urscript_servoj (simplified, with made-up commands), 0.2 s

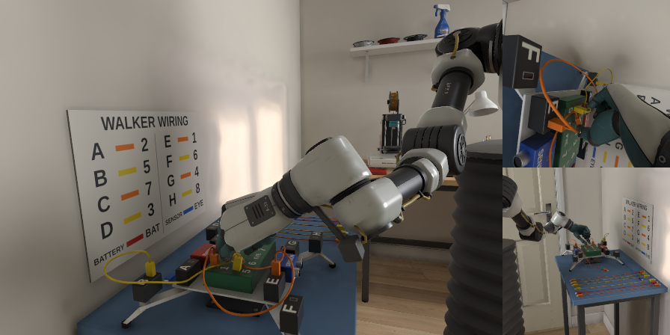R joints 47 -8 42 -57 -69 14, 636 -294 101, -23 -68 -70, 96 -25 -7, 10, tips 15 30 124, 15 65 126, 6 44 74, -10 41 66, -21 39 59. Torso joints 370. Base. Camera 903 97 324, -60 -78 -16, -79 61 -4
servoj([0.8126, -0.1316, 0.7362, -0.9913, -1.2103, 0.2442])
rq_move(229)
set_thumb([0.015, 0.030, 0.124])
set_index([0.015, 0.065, 0.126])
set_middle([0.006, 0.044, 0.074])
set_ring([-0.010, 0.041, 0.066])
set_little([-0.021, 0.039, 0.059])
set_torso([0.370])
set_base([0.000, 0.000, 0.0000])

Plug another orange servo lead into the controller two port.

servoj([0.8130, -0.1288, 0.7072, -0.9981, -1.1930, 0.2691])
rq_move(228)
set_thumb([0.015, 0.029, 0.124])
set_base([0.000, 0.000, 0.0001])
